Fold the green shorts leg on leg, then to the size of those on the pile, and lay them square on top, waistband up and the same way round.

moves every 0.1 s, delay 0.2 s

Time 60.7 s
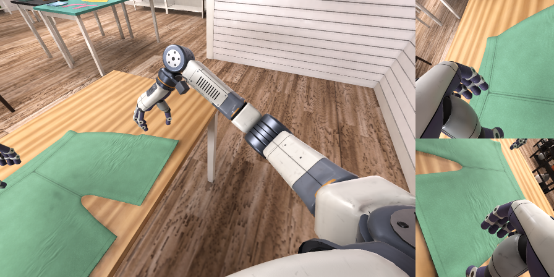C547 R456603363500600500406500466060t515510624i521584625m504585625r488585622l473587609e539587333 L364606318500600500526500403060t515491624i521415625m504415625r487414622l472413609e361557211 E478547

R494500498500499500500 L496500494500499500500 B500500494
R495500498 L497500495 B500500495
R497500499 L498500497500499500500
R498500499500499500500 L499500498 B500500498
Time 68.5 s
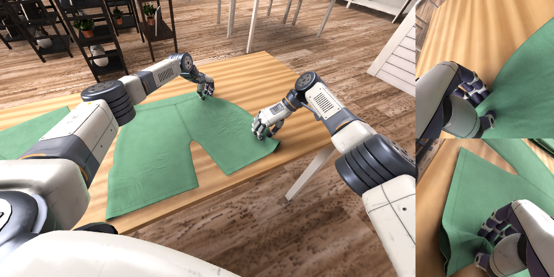C550 R555632363499600500402499480018t516534622i521566625m504569624r488566622l473568609e577572293 L498631424501600501425501434018t516466622i521434624m504431624r487433622l472431609e440572338 E522550

R498501500t500503500i500497500m500497500 L497502499t500496499i500504499m500503500r500504500l500503500
R498501500t500503500i500497500r500498500l500498500 L497502499l500503500
R498501500t500503500i500497500m500497500r500498500l500498500 L497502498m500502500
R498501500t500504499i500497499r500497500l500497500 L497502498t501498500i500502500r500502500l500502500
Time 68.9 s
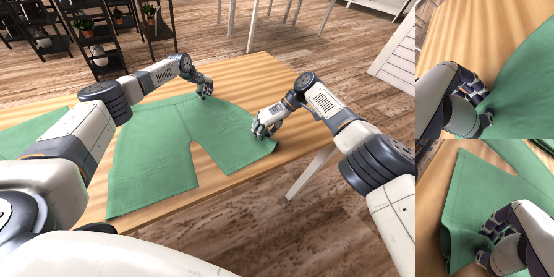C550 R554632363499600500402499480011t516538622i521561624m504565624r488563622l473565609e578572293 L497631423501600501425501434010t516462621i521438624m504435624r487437622l472435609e438572338 E522550

R498501500i500497499m500497500r500497500l500497500 L497502498i500502500m500502500
Rt501504499i499497499 Lt500498500i500503500r500502500l500502500
R499501500m500498500 Lt500498500
Rr500499500l500499500 Lt500498500i500503500m500502500r500502500l500502500
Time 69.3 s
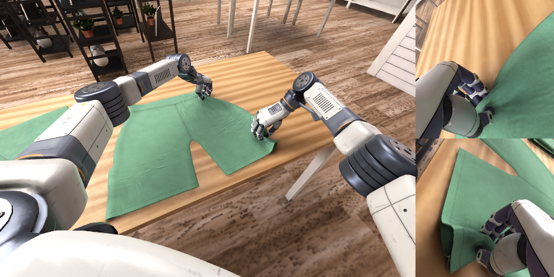C550 R553632363499600500402499480006t515540621i521559624m504562624r488559622l472561609e579572293 L496631423500600501425501434006t516460621i521440624m504437624r487439622l472438609e436572338 E522550

Ri500497500m500498500r500499500 Lt501497499r500503499
Rt501504499l500499500 Li500503499m500502500l500502500
Rr500499500l500499500 L499501500t501497499i500504499m500502500
Rt501505499i500497499m500498499r500498500l500498500 Lr500502500
R500500500i500496499 L500501500
